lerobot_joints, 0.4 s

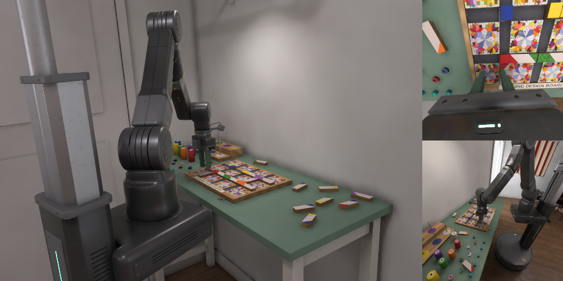R joints -33 47 93 0 40 47, 493 202 52, 0 0 -100, -24 -97 0, 34. Torso joints 475. Base. Camera -456 -707 478, 72 66 -24, 66 -75 -6
{"j1.pos": -32.8, "j2.pos": 47.0, "j3.pos": 93.2, "j4.pos": -0.1, "j5.pos": 39.7, "j6.pos": 46.6, "grip.pos": 31, "t1.pos": 475.0, "forward.pos": 0.0, "left.pos": 0.0, "turn_left.pos": 0.0}

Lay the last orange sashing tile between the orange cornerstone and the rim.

{"j1.pos": -34.9, "j2.pos": 55.1, "j3.pos": 74.7, "j4.pos": 0.2, "j5.pos": 50.1, "j6.pos": 40.0, "grip.pos": 31, "t1.pos": 475.0, "forward.pos": 0.2, "left.pos": 0.1, "turn_left.pos": 0.0}
